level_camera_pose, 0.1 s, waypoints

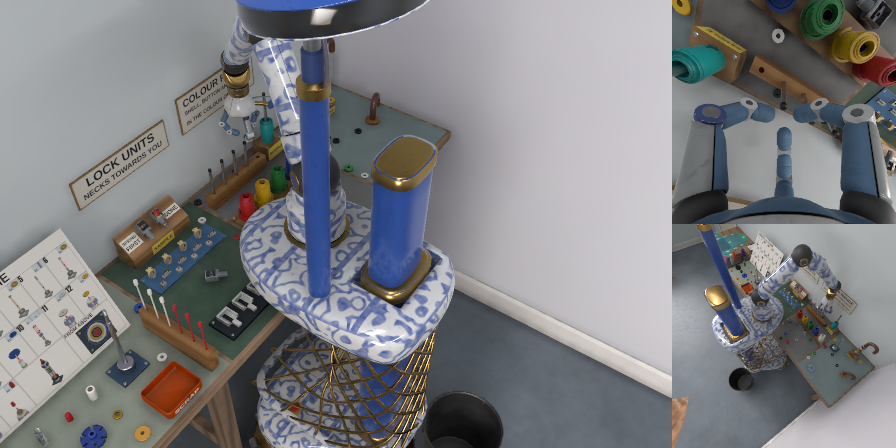R -268 1210 1524, 0 100 0, -55 0 -83, 23, tips 0 -20 133, 17 10 132, -17 10 133. Base. Camera 1376, 0 72 69, 100 0 0
R433803631500600500445500417023t500500500i500500500m500500500 B500500500

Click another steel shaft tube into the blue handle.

R433806631500600500445500416024t500499499i500499500m499500499
